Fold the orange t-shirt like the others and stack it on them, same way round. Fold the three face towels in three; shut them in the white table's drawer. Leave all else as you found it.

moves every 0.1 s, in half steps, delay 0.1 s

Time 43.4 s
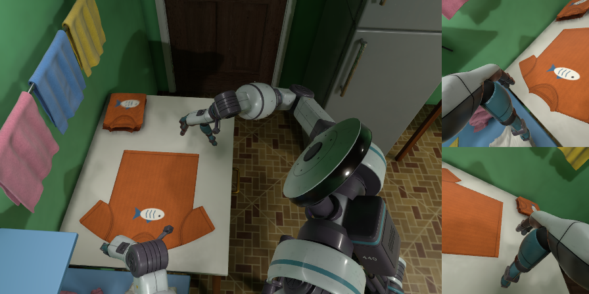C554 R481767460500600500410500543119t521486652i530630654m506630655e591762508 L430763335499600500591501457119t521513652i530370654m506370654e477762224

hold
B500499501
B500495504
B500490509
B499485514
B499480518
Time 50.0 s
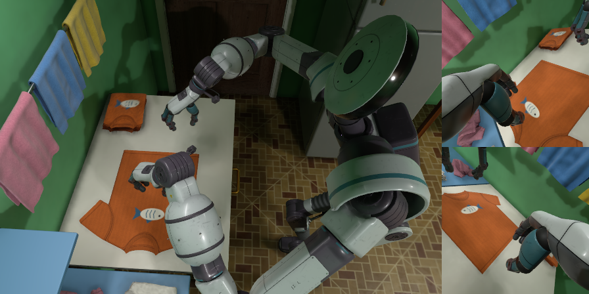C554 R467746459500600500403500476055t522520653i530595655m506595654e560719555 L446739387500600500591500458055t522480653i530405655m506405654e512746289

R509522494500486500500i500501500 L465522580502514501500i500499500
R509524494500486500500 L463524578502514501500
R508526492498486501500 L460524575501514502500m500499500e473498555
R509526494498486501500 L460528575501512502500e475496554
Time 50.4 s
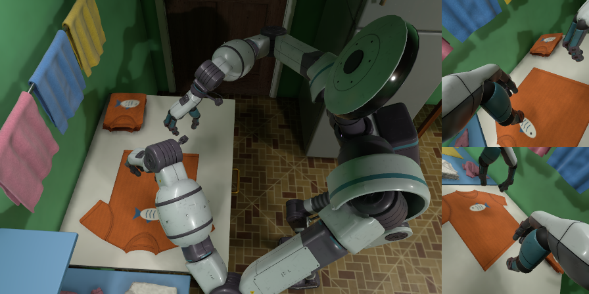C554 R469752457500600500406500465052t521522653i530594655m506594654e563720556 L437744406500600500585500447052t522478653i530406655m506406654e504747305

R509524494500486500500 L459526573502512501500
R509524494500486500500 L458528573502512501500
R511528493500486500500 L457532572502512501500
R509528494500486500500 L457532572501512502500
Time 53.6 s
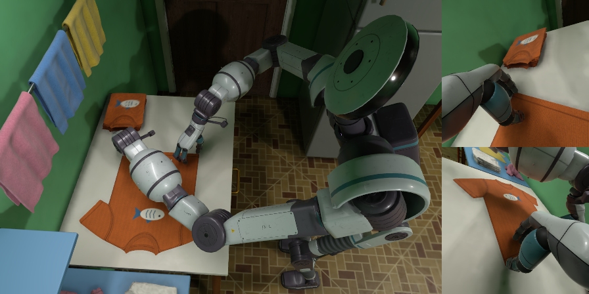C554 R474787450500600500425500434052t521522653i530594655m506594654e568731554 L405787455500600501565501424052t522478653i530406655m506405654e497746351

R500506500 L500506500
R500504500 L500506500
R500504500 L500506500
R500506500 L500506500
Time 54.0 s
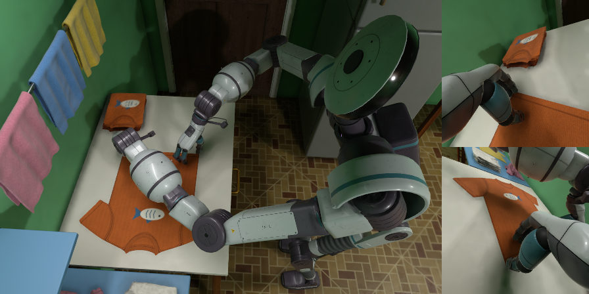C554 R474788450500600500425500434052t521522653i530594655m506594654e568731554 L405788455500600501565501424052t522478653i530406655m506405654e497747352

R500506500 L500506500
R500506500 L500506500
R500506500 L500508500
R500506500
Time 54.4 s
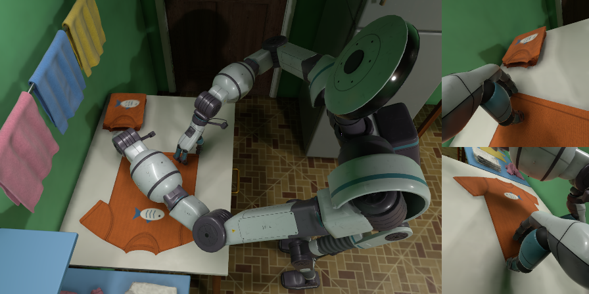C554 R474789450500600500425500434052t521522653i530594655m506594654e568732554 L405788455500600501565501424052t521478653i530406655m506405654e497747352

R498506501
R498506501
hold
R500502500
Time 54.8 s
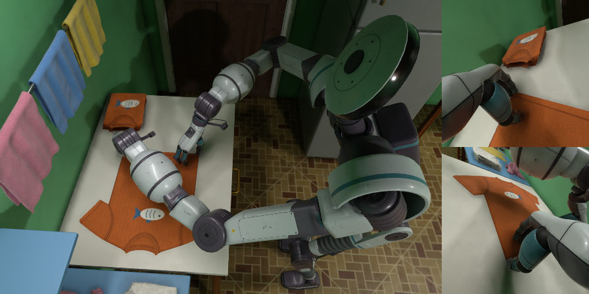C554 R474790450500600500425500434052t521522653i530594655m506594654e568732553 L405788455500600501565501424052t521478653i530406655m506405654e497747352

hold
hold
R498504501
Rm500501500 Li501499500
R500506500
hold
R498506501 L500508500
R498508501
hold
L500510500i500501500
Li499501500
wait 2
Rt500504500i500497500m500497500 Lt500497500i500503500m500503500
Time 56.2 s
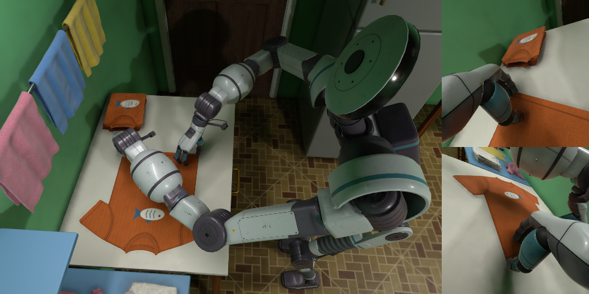C554 R474790450499600500425499434052t521522653i530594655m506594654e568732553 L405788455500600501565500424052t521478653i530406655m506406654e497747352

R500506500t500505500i500495500m500495500 Lt500495500i500505500m500505500
Li500505500
Rt500504500i500495500m500495500 Lt501495500i500505500m500505500
R499508502t500504500i500495500m500495500 Li500505500m500505500
Rt500504500i500495500m500495500 L498508499t501495500i500505500m500505500
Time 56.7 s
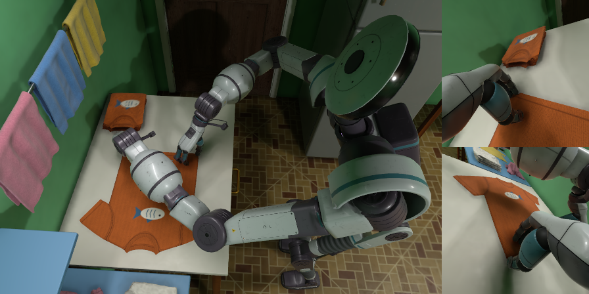C554 R474790450499600500425499434042t521526653i530589655m506588654e568732553 L405788455500600500565500424043t521475653i530412655m506412654e497747352

Rt500504500i500494500m500495500 Li500505500m500505500
Rt500505500i500494500m500495500 Lt500495500i500505500m500505500
Rt500505500i500494500m500495500 L498510501t500495500i500505500m500505500
Rt500505500i500494500m500495500 Lt500494500i500505500m500505500
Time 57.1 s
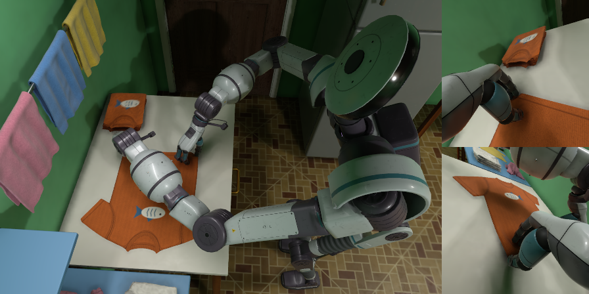C554 R474790450499600500425499434032t521530653i529584655m506583654e568732553 L405788455500600500565500424034t521473654i529418655m506418654e497747352

Rt500505500i500493500m500495500 Lt500493500i500505500m500505500
Rt500505500i500493500m500495500 L498508501t500493499i500505500m500505500
Rt500505500i501492499m500495500 Lt500498499i500505500m500505500
Rt500505500i501497499m500495500 L498510501i500505500m500505500
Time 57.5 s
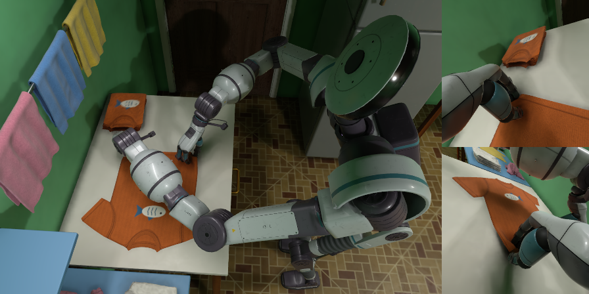C554 R474790450499600500425499434021t521536653i529578656m506577655e568732553 L405788455500600500565500424024t522469654i529424655m506424654e497747352

Rt500505500m500495500 Li500505500m500505500
Rt500505500m500495500 Li500505500m500505500
Rt500505500m500494500 Li500505500m500505500
R500508500t500505500m500494500 Li500505500m500505500
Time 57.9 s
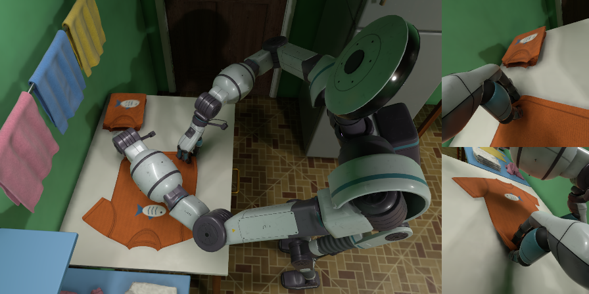C554 R474790450499600500424499434012t521542654i530577655m506571655e568732553 L405788455500600501565500424019t522470653i529431655m506431654e497747352

Rt500506500m500494500 Li500506500m500505500
Rt500506500m500493499 Li500506500m500505500
Rt500506500m500499499 Li500505499m500505500
Rt500506500 Lt500487498i500507497m500503498
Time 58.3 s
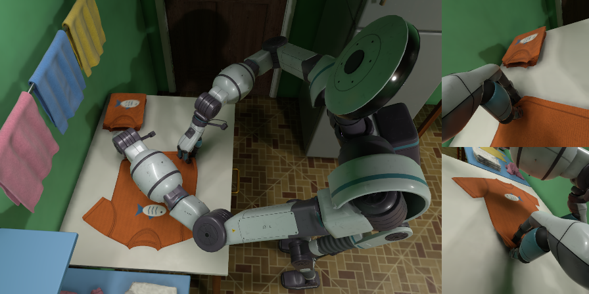C554 R474790450499600500425499434003t521548654i530576655m506566655e568732553 L405788455500600501565501424012t522470653i529437655m506437655e497747352

Rt500506499 Lt501476495i500512495m500505497
Rt501506498i500496499m500496499 Lt502469492i499513494m500507496
Rt502515494i499490497m500492497 Lt501472491
Rt503523490i499484495m501489496 Lt501472491i497512495m501506498
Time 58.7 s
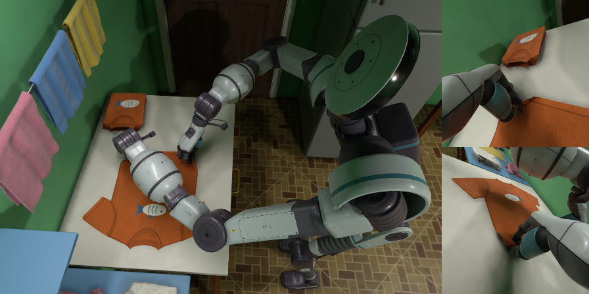C554 R474790450499600500425499434000t521552653i530576655m506568655e568732553 L405788455500600500565500424000t523464653i531445652m506442652e497747352

Rt503525489i499484494m501489495 Lt501471491i495510495m501505498
R502508501i500484494
L498510501t501472491
hold
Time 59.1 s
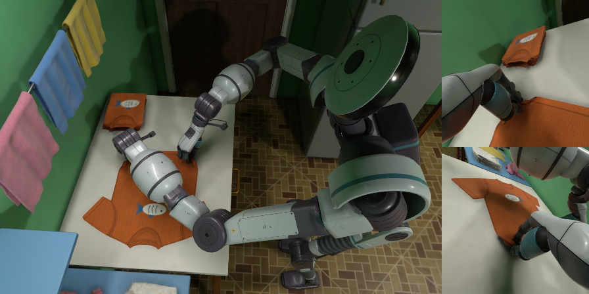C554 R474790450499600500425499434000t522554653i530574654m505566655e568733553 L405788455500600500565500424000t524461653i535444653m506444652e497747352

R501510502 Li493511494
L498508501t501472490
Li494512494
R501508502 Li495515493
hold
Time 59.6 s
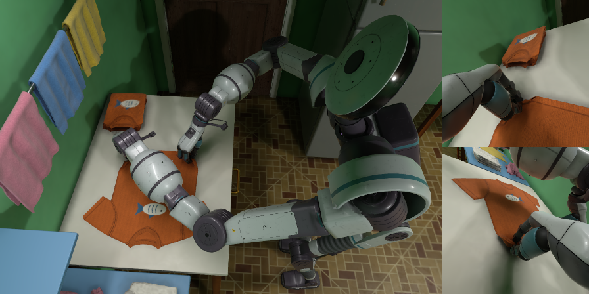C554 R474790450499600500425499434000t522554653i530574654m505566655e568733553 L405788455500600500565500424000t523460653i534442653m506444652e497747352

L498510501i495514493
Li496515493
hold
hold
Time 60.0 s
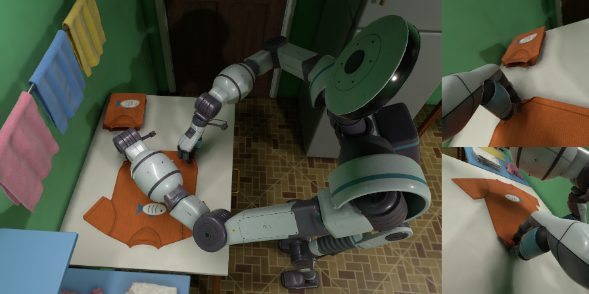C554 R474790450499600500425499434000t522554653i530574654m505566655e568733553 L405788455500600501565500424000t522460653i531442654m506444652e497747352

R502510501 Lt502473491
L498510499
hold
R501508502
L498508501
Lt502473490
R502510501
L498510499
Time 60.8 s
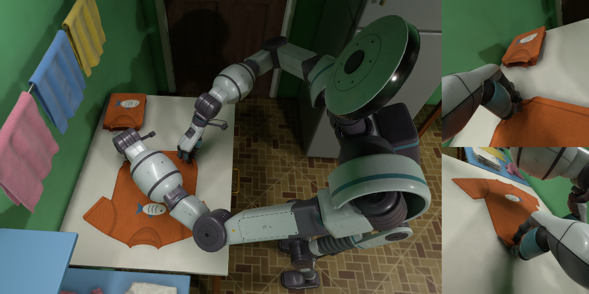C554 R474790450499600500425499434000t522554653i530574654m505566655e568732553 L405788455500600501565500424000t523459653i532442654m506444652e497747352

R501508502
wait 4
R502496501 L498496501
R504482501 L500482500
R506462500 L500462500
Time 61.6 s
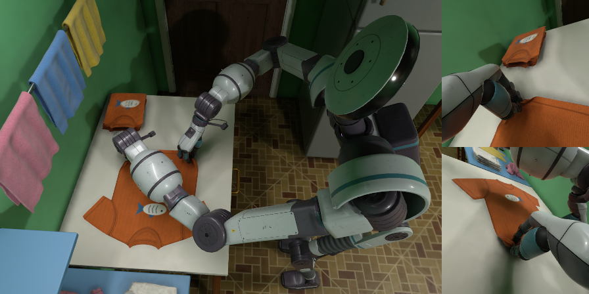C554 R474789450499600500425500434000t522554653i530574654m505566655e568732554 L405787455500600501565500424000t523459653i533442654m506445651e497747352

R508446500 L504446499
R509436502 L504436501
R509434502 L507434502
R505434505499502498500 L505434505
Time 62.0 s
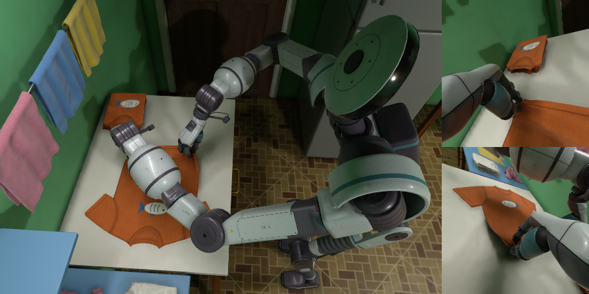C554 R476776450499600500424499434000t522554653i530574654m505566655e568727556 L406774456500600501565501424000t523459653i533442654m506445651e495743350

R505434505499504498500 L505434505
R508434506499504498500 L504434507
R508434508499504498500 L506434507
R506436509499504498500 L506436509e483466505
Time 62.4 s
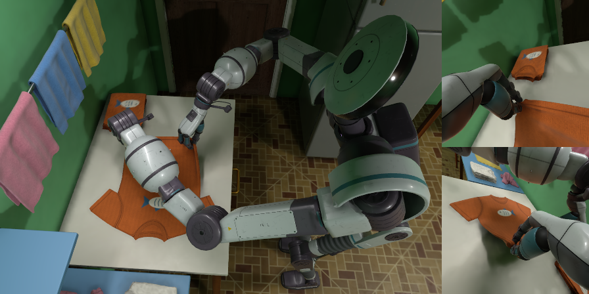C554 R477764452500600500423500436000t522554653i530574654m505566655e567723557 L407762457500600501565501424000t523459653i533442654m506445651e493739351

R506442509499504498500 L506442509
R506454507 L504456507
R503468505501502498500 L502466506
R501482504 L501484504
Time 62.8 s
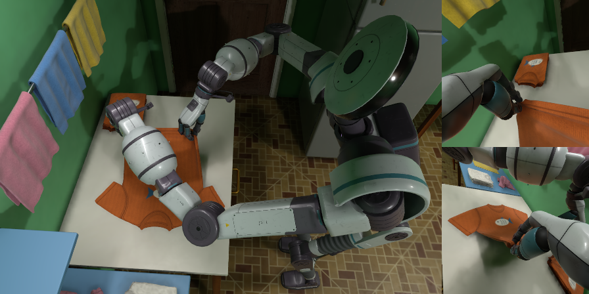C554 R478752453501600500421501438000t522554653i530574654m505566655e567718558 L408750458500600501565501424000t523459653i533442654m506445651e490733352

R499494502500502500500
R500500500
L500500500
hold
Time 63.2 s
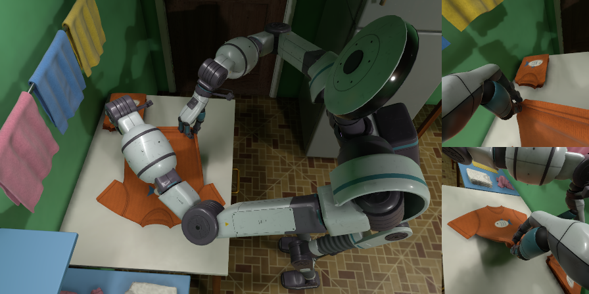C554 R478751453501600500421501439000t522554653i530574654m505566655e567717559 L408750458500600501565501424000t523459653i533442654m506445651e490732352

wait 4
L500498500
R501488504 L501488504
R502474508 L502474508
R506458513500502500500 L504456514
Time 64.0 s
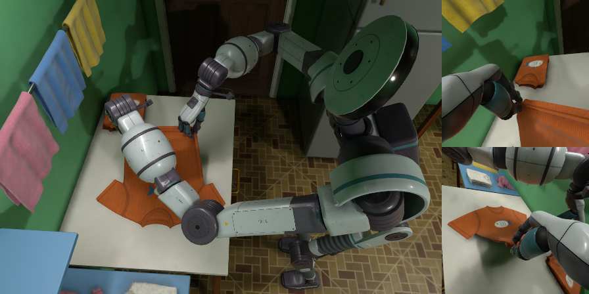C554 R478749454501600500421500439000t522554653i530574654m505566655e567716559 L408747459500600501565501424000t523459653i533442654m506445651e489731353

R506446515500504500500 L507446517
R507436517 L507438519
R507432517500504500500 L505434519
R507432519500504500500 L505432517
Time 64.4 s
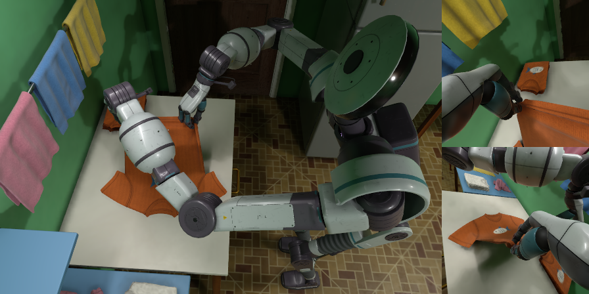C554 R479738457500600500420500441000t522554653i530574654m505566655e568713560 L410737462500600501565501424000t523459653i533442654m506445651e488726356

R507432519500504500500 L505430519
R507430517e500468506 L505430519e485444514
R505430517500504500500 L505430517e482432503
R504430515 L504430515e485432504
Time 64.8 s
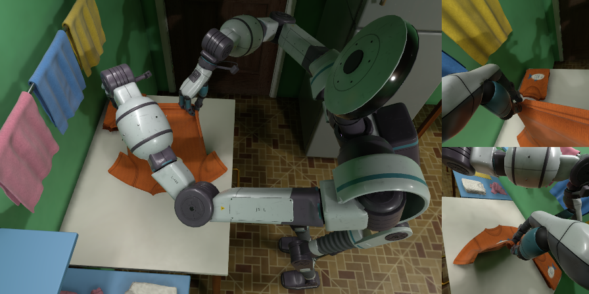C554 R480724461500600500418500443000t522554653i530574654m505566655e568707562 L411722466500600501565500424000t523459653i533442654m506445651e485717360

R506432515 L504432515e487432506
R505430517500504500500 L503430518500500500500e489428505
R505430517 L505430517e490424503
R505430517499504498500 L504430515e493422504
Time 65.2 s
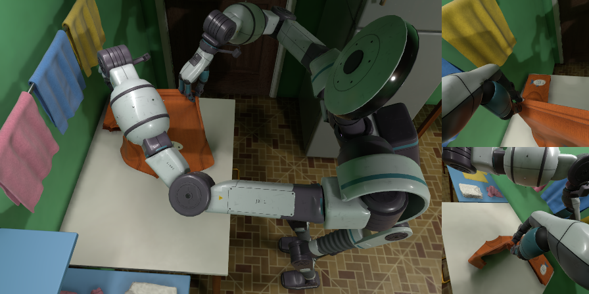C554 R481707465499600500416499445000t522554653i530574654m505566655e566701562 L412706470500600500565500424000t523459653i533442654m506445651e482698361

R504430515 L504426515e497420503
R504430514500502500500 L502430514e499416502
R506432513502502499500 L504432514e501412502
R506434513502504499500 L502432514e506410500
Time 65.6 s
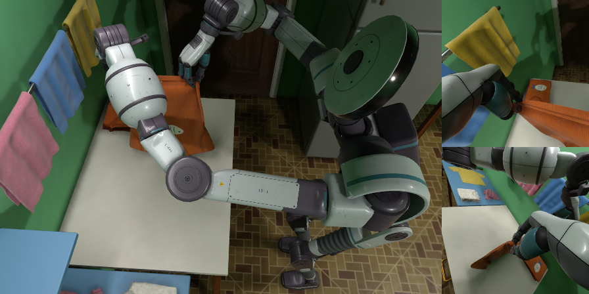C554 R482694468500600499415499447000t522554653i530574654m505566655e564697561 L412693473500600500565500424000t523459653i533442654m506445651e481685362

R503438512 L503438512e507416504
R503452510500502500500 L503450510e510432499
R502466508 L502464506e507448502
R501482504 L499480502e504470499
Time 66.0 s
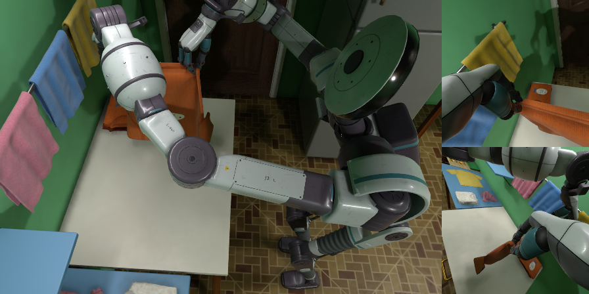C554 R483683470500600500414500448000t522554653i530574654m505566655e560693560 L413681475500600500565500424000t523459653i533442654m506445651e483667363

hold
hold
hold
hold
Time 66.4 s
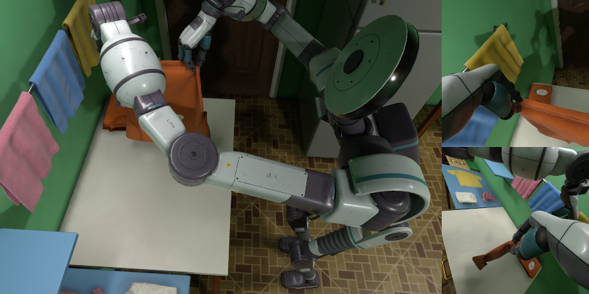C554 R483681471500600500414500448000t522554653i530574654m505566655e559692560 L413680476500600500565500424000t523459653i533442654m506445651e484664363

hold
hold
hold
hold
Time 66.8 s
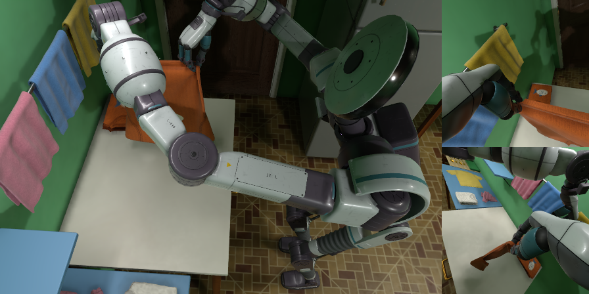C554 R483681471500600500414500448000t522554653i530574654m505566655e559692560 L413680476500600500565500424000t523459653i533442654m506445651e484664362

hold
hold
hold
hold
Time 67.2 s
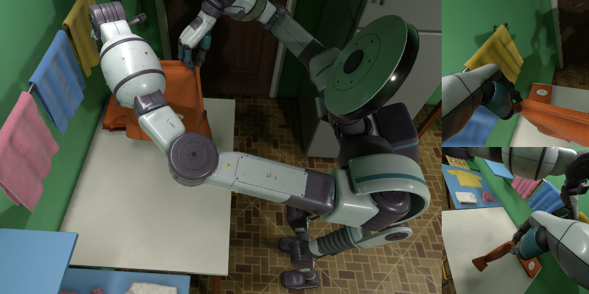C554 R483681471500600500414500448000t522554653i530574654m505566655e559692560 L413680476500600500565500424000t523459653i533442654m506445651e484664362

hold
hold
hold
hold
